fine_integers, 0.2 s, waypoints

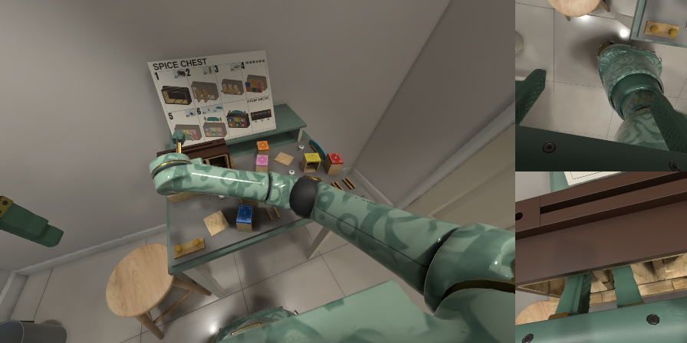R 572 94 940, 74 7 -67, 9 -100 0, 22. L 307 275 1125, 0 0 -100, 0 -100 0, 110. Base. Head -16 48. Camera 152 -21 1346, 64 -18 -74, -27 -96 0
57200,9410,94002,-28353,-1229,-12591,2195,30699,27476,112531,31398,48,-3,11000,0,0,0,-2740,8397

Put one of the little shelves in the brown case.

55219,9221,94048,-28348,-1131,-12537,2195,30700,27469,112531,31399,48,4,11000,0,15,1,-2712,8404
